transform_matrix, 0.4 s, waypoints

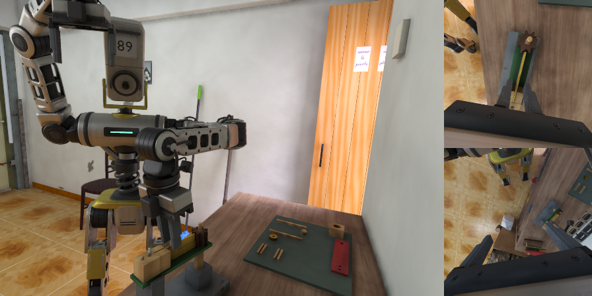R 341 -25 1411, 0 0 -100, 0 100 0, 110. L 517 192 1033, -11 13 -99, 75 66 0, 24. Base. Camera 989 213 1311, -97 16 -17, 16 99 5
right matrix: -1.000 0.000 0.000 0.341 0.000 1.000 0.000 -0.025 0.000 0.000 -1.000 1.411; gripper: 0.110
left matrix: -0.654 0.748 -0.112 0.517 0.737 0.664 0.126 0.192 0.169 0.000 -0.986 1.033; gripper: 0.024
base: 0.000 0.000 0.000

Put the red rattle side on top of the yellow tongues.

right matrix: -1.000 0.000 0.000 0.341 0.000 1.000 0.001 -0.025 0.000 0.001 -1.000 1.410
left matrix: -0.670 0.737 -0.094 0.520 0.727 0.676 0.121 0.243 0.153 0.013 -0.988 1.074; gripper: 0.061
